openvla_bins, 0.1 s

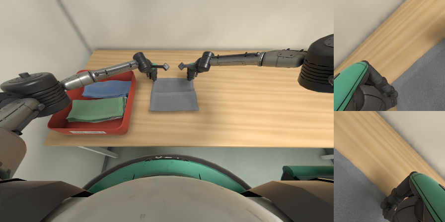R 141 -203 698, 1 49 87, -13 -86 49, 0, tips 13 40 123, 22 48 125, 4 50 125, -13 51 122, -28 53 109. L -77 -201 692, 0 48 88, -14 87 -48, 0, tips 14 -40 125, 21 -49 125, 4 -50 125, -12 -51 122, -27 -52 109. Base. Head 0 57. Camera 1354, 0 -49 -87

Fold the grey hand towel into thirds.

128 128 128 128 128 128 0 128 127 129 129 130 128 128 129 128 128 129 128 128 128 128 128 128 128 128 128 128 0 128 128 128 128 126 128 128 127 128 128 127 128 128 127 128 128 128 128 128 128
